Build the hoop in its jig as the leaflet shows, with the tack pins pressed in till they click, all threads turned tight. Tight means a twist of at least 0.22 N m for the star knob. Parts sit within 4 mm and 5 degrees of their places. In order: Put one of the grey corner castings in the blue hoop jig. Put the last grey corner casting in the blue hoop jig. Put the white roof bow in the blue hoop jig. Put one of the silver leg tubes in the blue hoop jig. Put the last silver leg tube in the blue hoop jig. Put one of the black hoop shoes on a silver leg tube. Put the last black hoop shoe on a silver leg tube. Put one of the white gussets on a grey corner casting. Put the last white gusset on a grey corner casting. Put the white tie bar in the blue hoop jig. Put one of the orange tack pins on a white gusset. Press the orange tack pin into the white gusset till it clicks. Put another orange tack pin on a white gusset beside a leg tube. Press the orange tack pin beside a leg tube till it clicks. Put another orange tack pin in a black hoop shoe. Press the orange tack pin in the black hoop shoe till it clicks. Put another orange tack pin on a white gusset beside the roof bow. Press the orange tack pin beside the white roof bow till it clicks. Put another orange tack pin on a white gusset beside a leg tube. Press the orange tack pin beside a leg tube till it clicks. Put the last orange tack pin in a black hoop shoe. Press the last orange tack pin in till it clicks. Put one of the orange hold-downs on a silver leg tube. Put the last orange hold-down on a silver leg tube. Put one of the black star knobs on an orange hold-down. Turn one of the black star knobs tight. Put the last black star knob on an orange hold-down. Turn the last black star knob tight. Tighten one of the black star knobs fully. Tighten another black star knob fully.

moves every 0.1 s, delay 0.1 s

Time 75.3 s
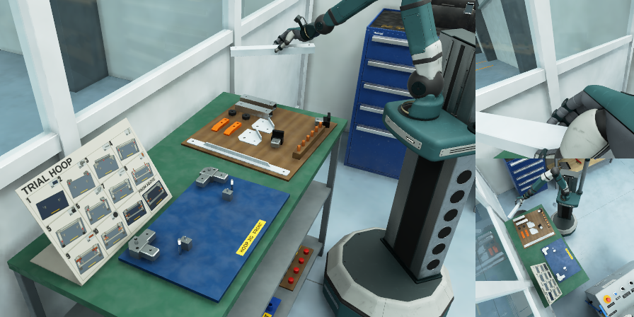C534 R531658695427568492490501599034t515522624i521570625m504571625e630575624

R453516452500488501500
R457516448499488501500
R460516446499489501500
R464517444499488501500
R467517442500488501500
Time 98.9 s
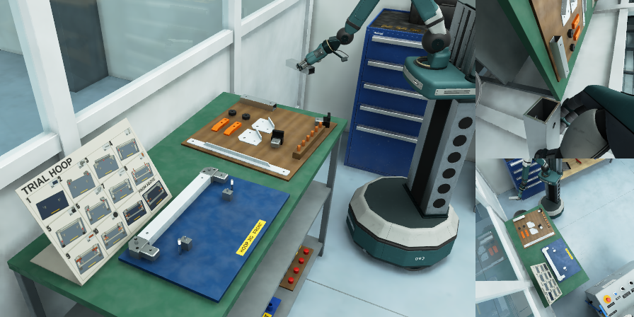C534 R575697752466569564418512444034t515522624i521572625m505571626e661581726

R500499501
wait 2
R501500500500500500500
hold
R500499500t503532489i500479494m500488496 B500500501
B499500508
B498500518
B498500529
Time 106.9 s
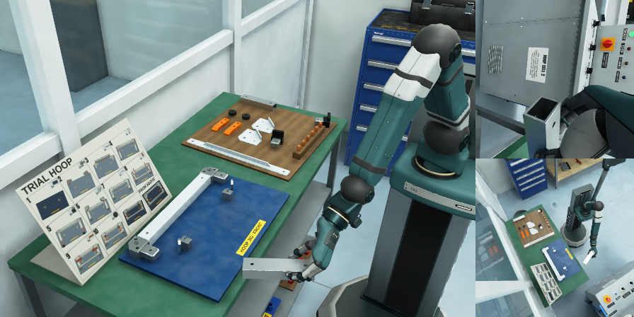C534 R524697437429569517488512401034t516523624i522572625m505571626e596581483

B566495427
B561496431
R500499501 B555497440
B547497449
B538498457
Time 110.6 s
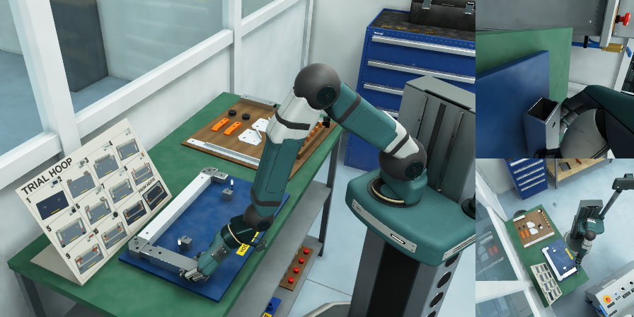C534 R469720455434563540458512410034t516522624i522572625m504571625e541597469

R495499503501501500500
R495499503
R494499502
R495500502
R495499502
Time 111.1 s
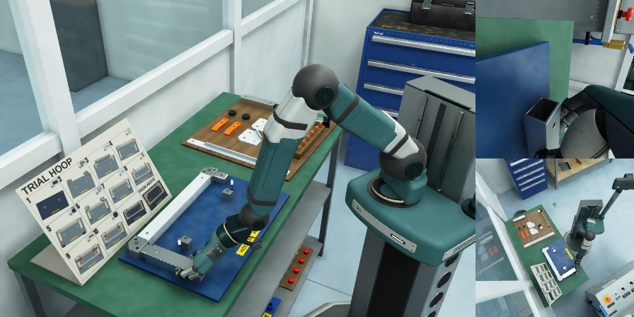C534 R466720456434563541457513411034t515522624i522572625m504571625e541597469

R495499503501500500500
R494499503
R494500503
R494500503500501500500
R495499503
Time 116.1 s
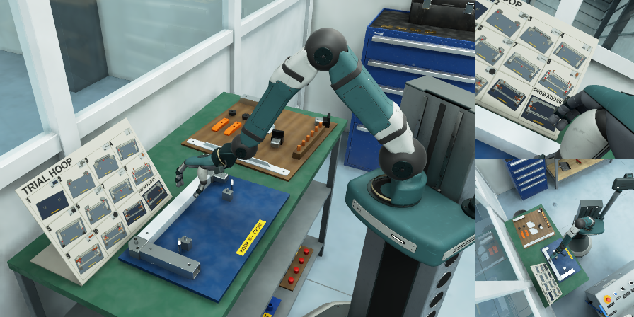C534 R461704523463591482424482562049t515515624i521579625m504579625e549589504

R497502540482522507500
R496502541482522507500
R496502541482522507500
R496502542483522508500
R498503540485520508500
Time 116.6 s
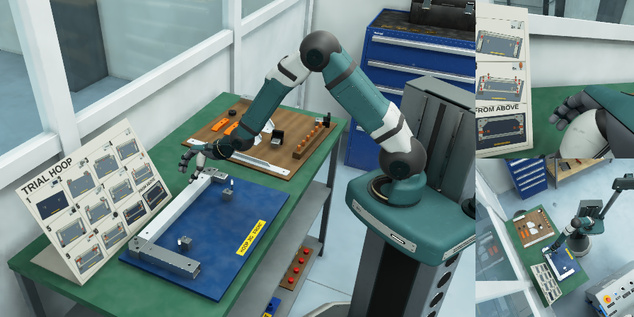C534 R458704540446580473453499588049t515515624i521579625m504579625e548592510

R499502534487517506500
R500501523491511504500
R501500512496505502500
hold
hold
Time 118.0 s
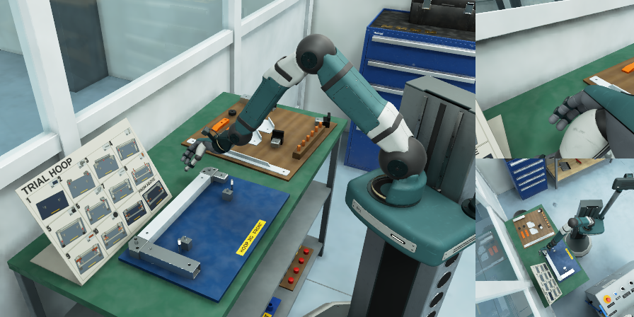C534 R456705554432569473476514596049t515515624i521579625m504579625e547596517

B493500473
B489500458
R501500501 B485501446
B482501435
R501499501500500501500 B480501428
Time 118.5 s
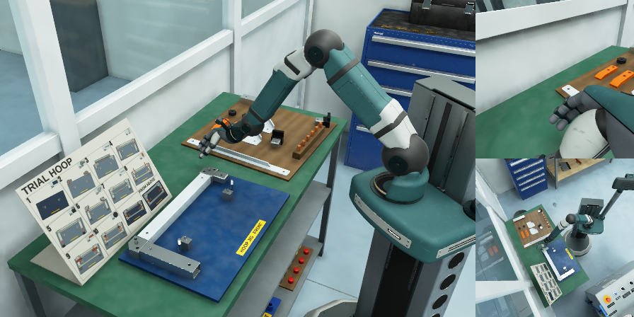C534 R470705578430569483489514598049t515515624i521579625m504579625e553596526

B479501425
R500500500500500500500 B479502422
R501500501 B479502423
B480501429
B482501438
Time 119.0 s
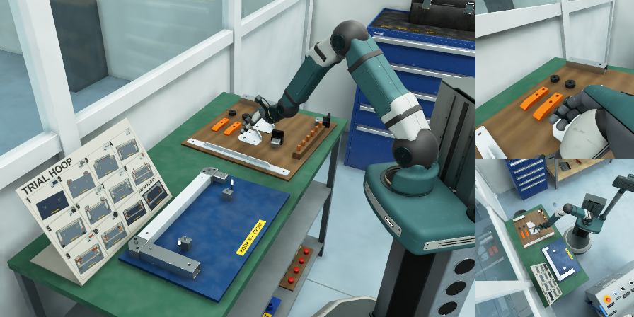C534 R508705619427569502516514598049t515515624i521579625m504579625e574596547

B485501446
R499500499 B488501457
B492500472
B497500486
R499500499 B506500489
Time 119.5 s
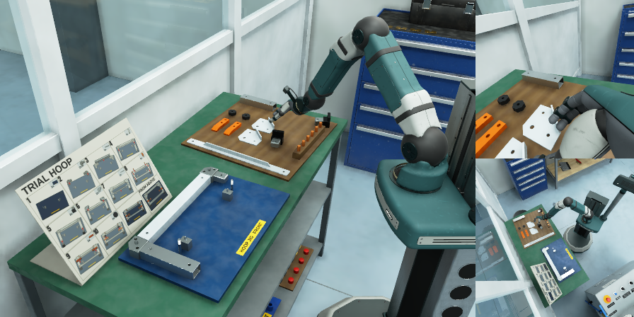C534 R535705638428568514532514594049t515515624i521579625m504579625e591596557

B519500477
R499501501 B534499458
B544498444
R500501501 B546498442
B539498450
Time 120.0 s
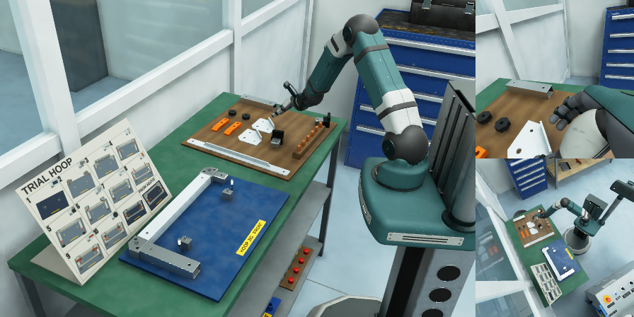C534 R538705652431569524545514588049t515515624i521579625m504579625e582596564

R501499500 B527499466
B512500485
R500499499
hold
hold
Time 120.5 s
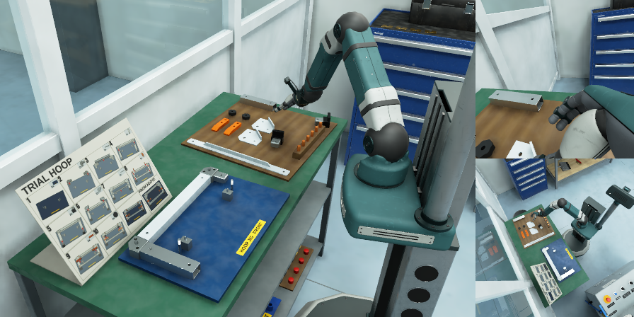C534 R541705658433568528550514585049t515515624i521579625m504579625e579596567

hold
hold
hold
hold
R499500502
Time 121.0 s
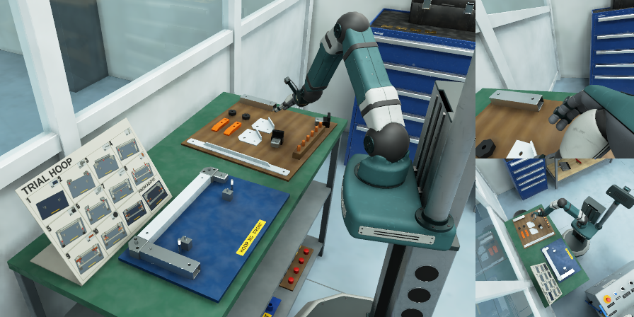C534 R541705658433568528550514585049t515515624i521579625m504579625e579596567

R496500512
R491500525
R486501538
R484500547500499500500
R484500551
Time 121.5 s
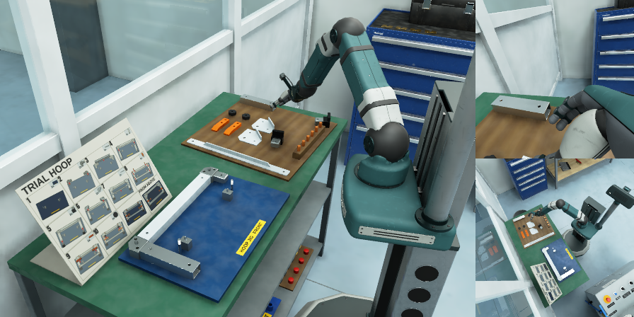C534 R535705672433569528550514586049t515515624i521579625m504579625e577604573

R484500551
R484500551
R484499550
R487500544
R490500534501500500500
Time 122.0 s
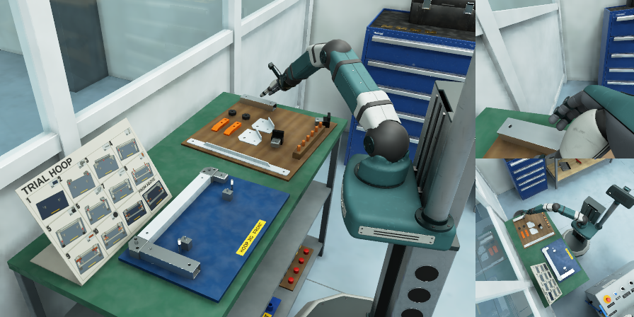C534 R527705696433569527549514586049t515515624i521579625m504579625e574621581

R495499520
hold
hold
R501500500500500500500
hold
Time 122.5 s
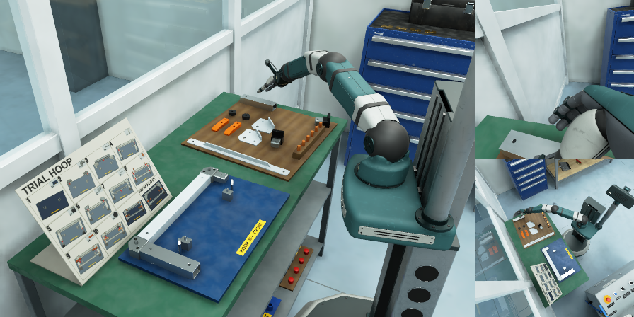C534 R524705702433569527549514586049t515515624i521579625m504579625e573632585

hold
R503507501
R504515501
R504525501500501500500
R503529501
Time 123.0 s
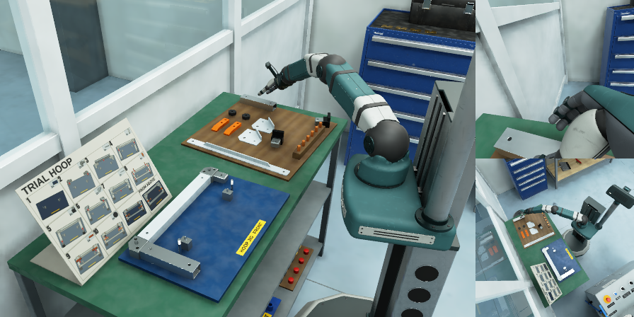C534 R526711703433569527550514586049t515515624i521579625m504579625e573636586

R502526501
R501520500
R500514500
R500509500
hold
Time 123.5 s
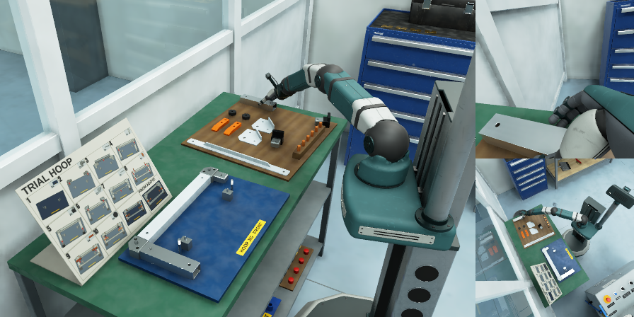C534 R526721703433569528550514586049t515515624i521579625m504579625e573644587

hold
hold
Rt500505500i500495500m500495500
hold
Ri500495500m500495500
Rt500504500i500495500m500495500
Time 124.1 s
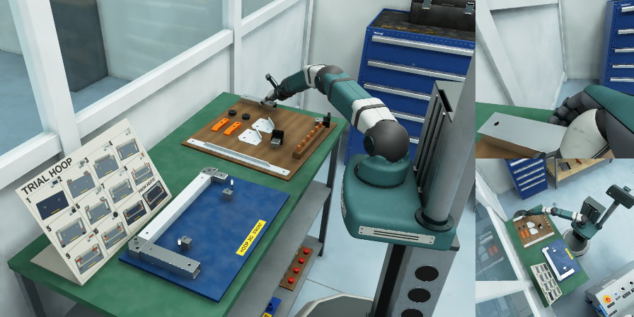C534 R526721703433569528550514586041t515519624i521574626m504575625e573644587

Rt500504500i500495500m500495500
Rt500499500i500494500m500500499
Rt500506499i500496499m500498499
Rt501519496i499489497m500494498
Rt503532490i499483494m500490497
Rt503533489i499481494m500490497
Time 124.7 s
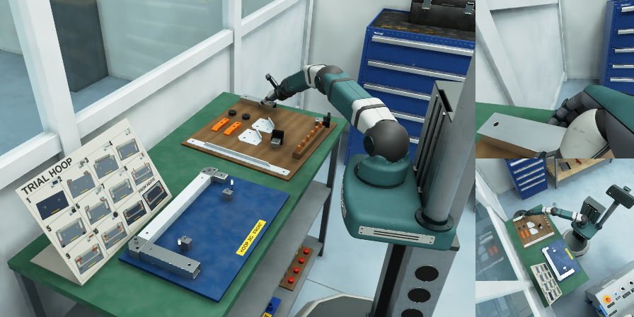C534 R526721703433569528550514586036t515520624i521570625m504572625e573644587

Rt503533489i500479494m500489497
Rm500488497
hold
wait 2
R499491499
R499480499
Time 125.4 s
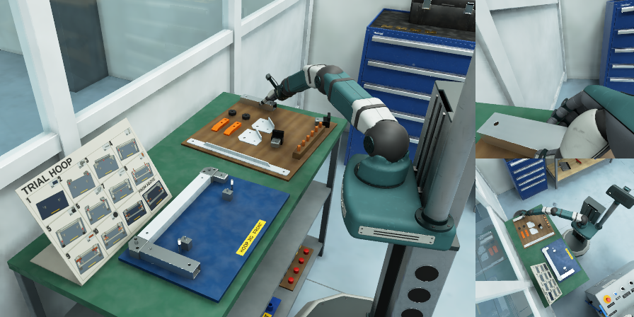C534 R526721703433569528550514586035t515522624i522570626m504572625e573644587

R499466500
R502457499
R513453494500501500500
R527456487500503500500
R543471479500505500500
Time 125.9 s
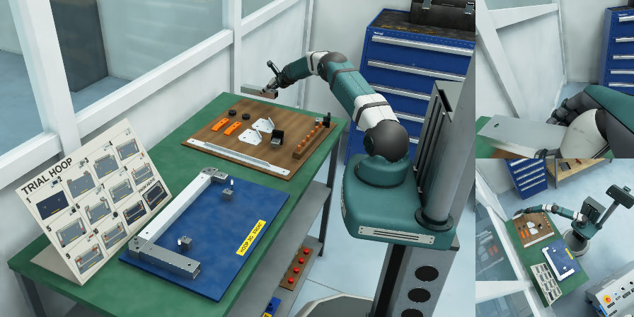C534 R530702702434569529551514585035t515522624i522570626m504572625e576624583

R553488474500506500500
R557499469500507500500
R557500467500507500500
R556500464500507499500
R555500462500507499500
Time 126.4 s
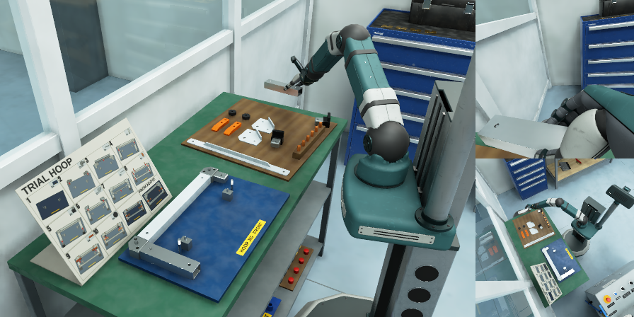C534 R555697689437569536560513579035t515522624i522570626m504572625e585606576

R554500460500508500500
R552500458500508500500
R550501456500508500500
R548501454500508500500
R546501452499508500500
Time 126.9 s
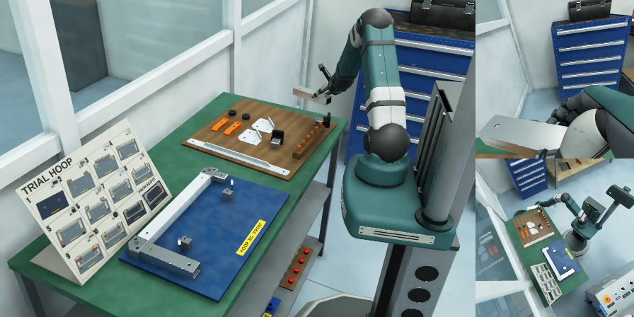C534 R585696667444569546571512569035t515522624i522570626m504572625e598590564

R544500450499508500500
R541500447500509500500
R538500447500509500500
R531501453500507499500
R523501463500506499500
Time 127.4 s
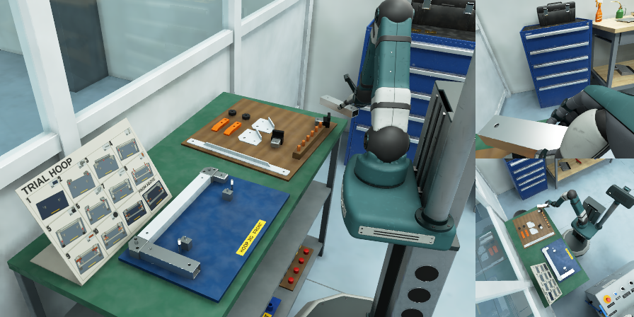C534 R607696641452569554581512557035t515522624i522570626m504572625e605581552

R513501479
hold
R501500499
Rt504531490i498478493m501487496
hold
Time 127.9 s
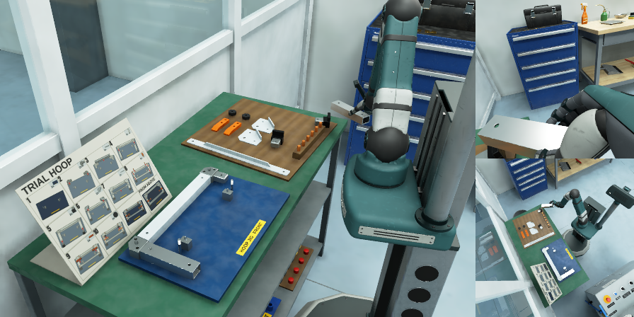C534 R612697634454569556583511554035t515522624i522570626m504572625e606580550

B498500505
B495500514
B490500525
B486500535
B483499544
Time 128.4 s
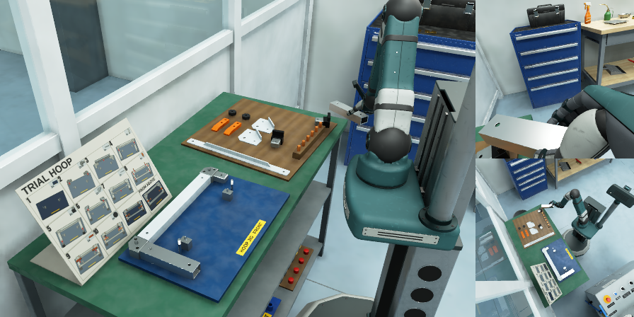C534 R609697633452569554581511558034t516522624i521570626m504572625e607580549

B480499553
R499500500 B476499560
R499499500 B473498568
B471498575
B469498579
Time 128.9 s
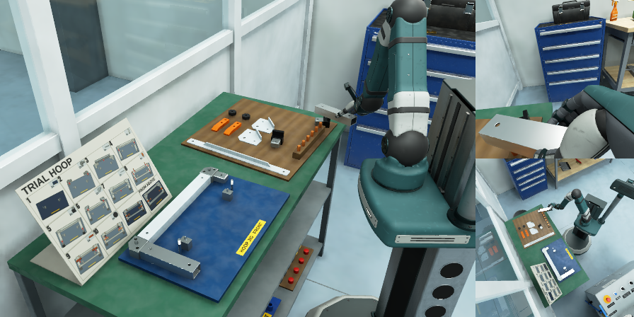C534 R596697629443569544569511571034t516522624i521570626m504572625e609580546

R499500500t502532490 B468497582
B467497586
B466497586
B465497585
B466497584
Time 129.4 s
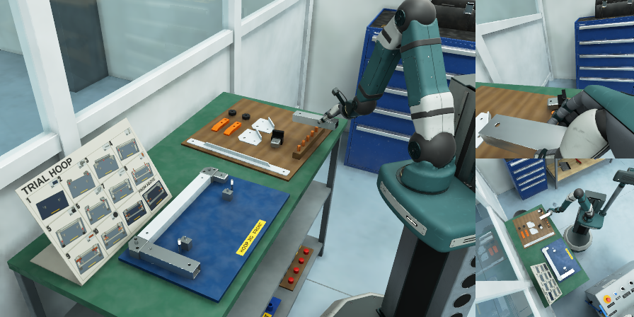C534 R574697616432569523542511590035t516521624i521570626m504572625e615580541

B467497582
B469497578
B471497572
B473498565
B476498557
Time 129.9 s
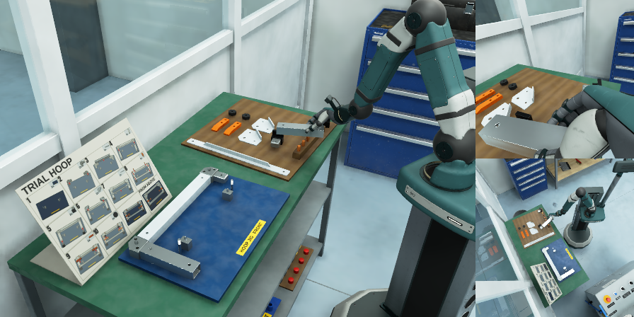C534 R560697599428569503515511598035t516521624i521570626m504572625e620580539

R500500500 B479498551
B482498543
B486499533
R500499500 B490499523
B494499515
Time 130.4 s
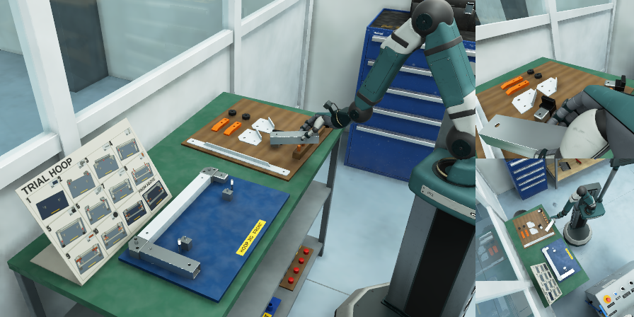C534 R555697589428569492499511599035t516521624i521570626m504572625e623580539

R500499500
hold
Rt501532490
hold
hold
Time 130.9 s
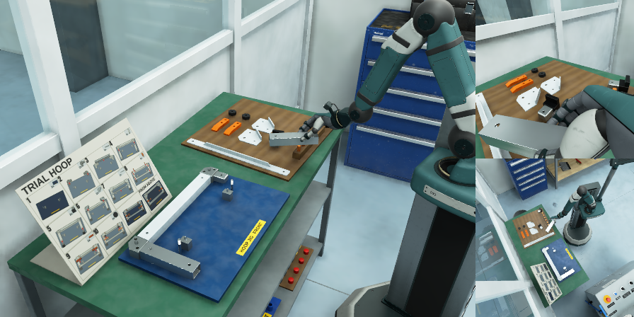C534 R555697588429569491498511599035t515521624i521570626m504572625e624580539

B502500502
B510500511
B524501527
B540502547
R498500497 B551503561
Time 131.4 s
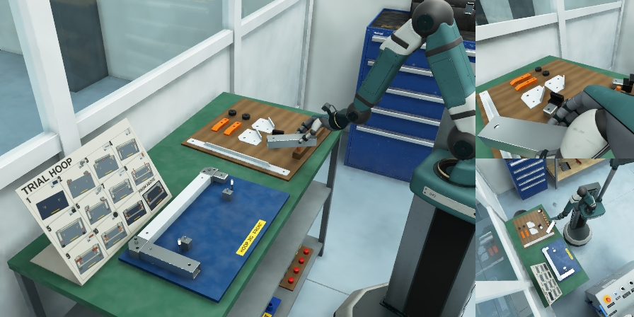C534 R548697579429569487493511599035t514521624i521570626m504572625e617580530

B558504567
B559504569
R500499499 B557504565
R500499499 B548503555
Rt504532490i500479493m500487495 B537502542
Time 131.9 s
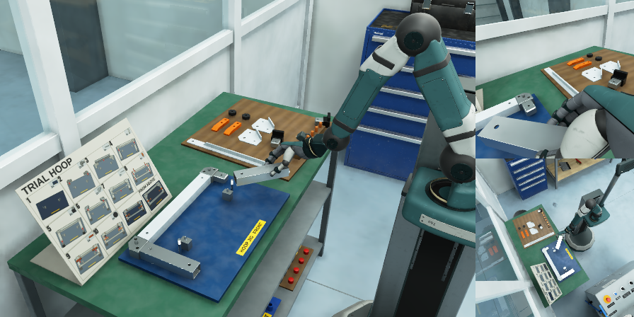C534 R520697526434569472471511595035t514521624i521570626m504572625e599580495

B522502524
R501499502 B510501507
R501499502 B507501490
B514501477
B523500466
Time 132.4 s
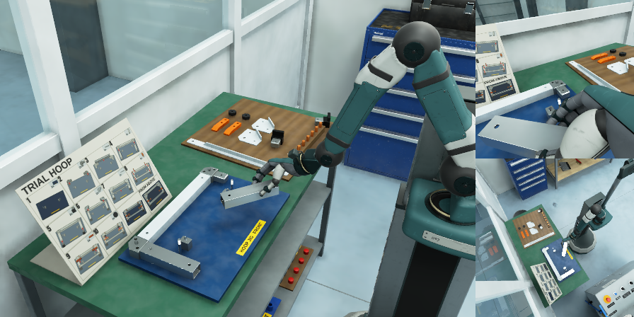C534 R515697512435569468466511593035t515521624i522569626m504571625e596580488

R499500498 B532500455
B539499446
B545498437
B550498429
R500500500 B555497425
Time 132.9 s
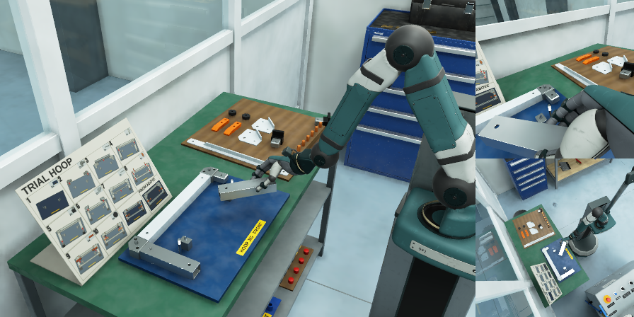C534 R513697518431569481484511598035t515521624i522569626m504571625e587580478

B559496419
B561496416
B561495415
B560495416
B559495419
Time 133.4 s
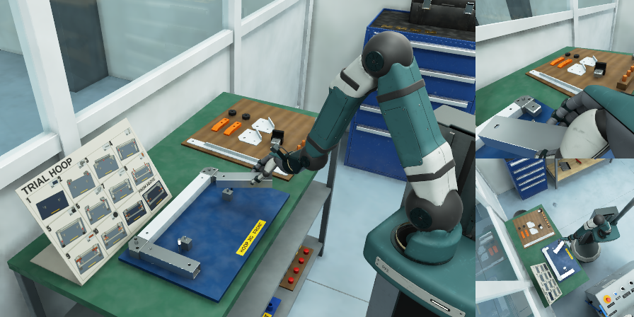C534 R512697526428570499510511599035t515521624i522569626m504571625e574580470

B557496425
B552496430
B547497437
B541497446
R500499500 B534498457
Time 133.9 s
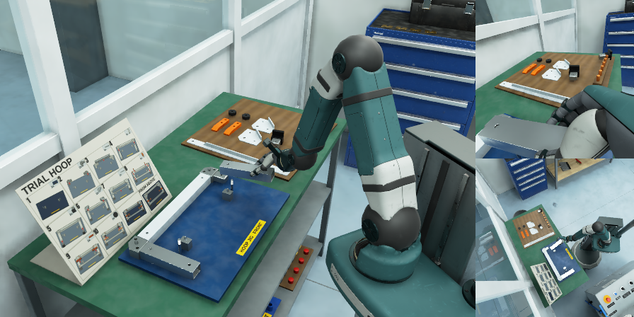C534 R514697536431569520538511592035t515521624i522569626m504571625e556580464

B525499467
R500499500 B517499479
B509499489
R499500499
hold
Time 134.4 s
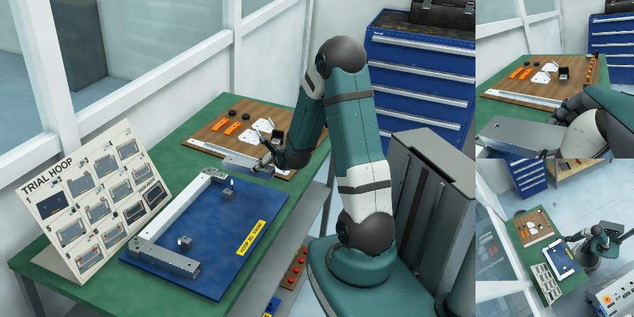C534 R514697539433569526546511588035t515521624i522569626m504571625e551580463

Rt504532490i498479493
R500499500
hold
hold
hold
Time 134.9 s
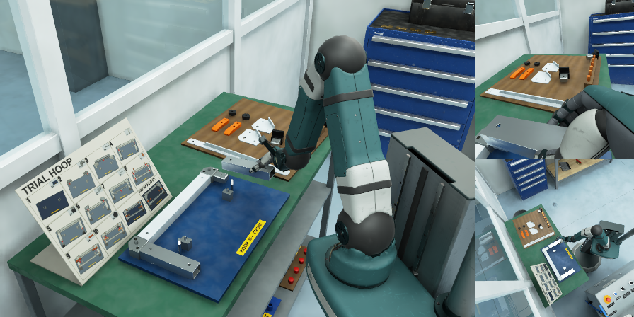C534 R514697539433569526546511588034t516521624i520570625m504571624e551580463

hold
B498500500
B490500500
B480500500
B476500498
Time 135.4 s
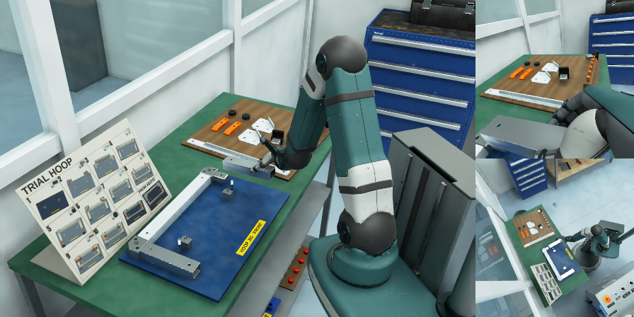C534 R516697539433570525545511589034t516521624i520570625m504571624e554580464

B484500496
hold
hold
hold
hold
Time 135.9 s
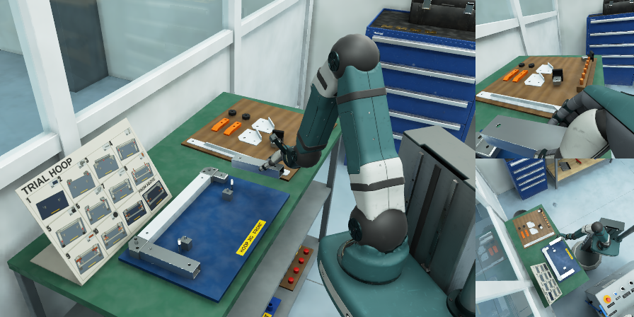C534 R522697542433569526546511588034t516521624i520570625m504571624e558580466

Rt502532490
hold
hold
hold
R496507501502500501500
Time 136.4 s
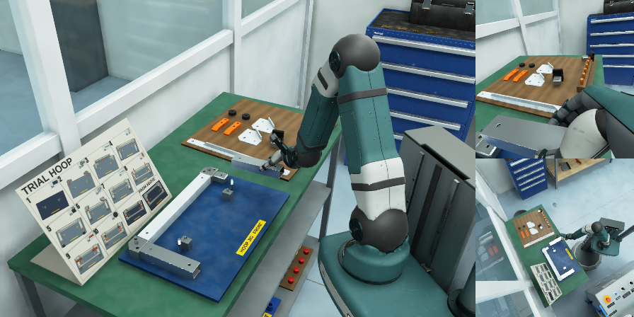C534 R521697541433569526546511588034t516521624i520570625m504571624e558580465

R492515502503499502500
R489524503504499503500
R489528503504499503500
R491532502503499503500t501532490
R495532501502500502500
